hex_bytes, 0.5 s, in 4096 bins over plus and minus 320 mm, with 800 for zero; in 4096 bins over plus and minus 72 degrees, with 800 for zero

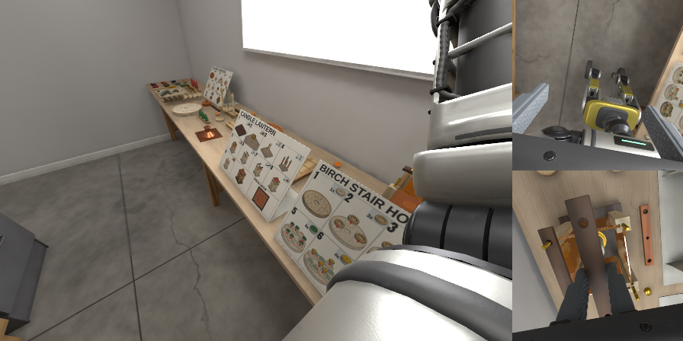R 501 281 321, 0 100 0, -82 0 -58, 21. L -277 -42 45, 0 100 0, 82 0 57, 110. Base. Head -35 40. Camera 1372, 0 64 77, 100 0 0

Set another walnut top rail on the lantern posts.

7BD87E83A803814800FFF800800800800800800000800800800800800
